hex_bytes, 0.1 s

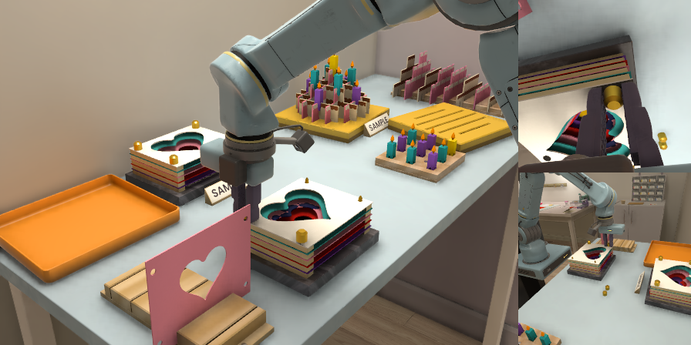R -19 381 688, -2 100 1, -75 -2 66, 14. Base. Camera 1264, -1 42 91, 100 2 0

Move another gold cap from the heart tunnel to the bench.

8017FD7FB7AB7F8800FFF800800800
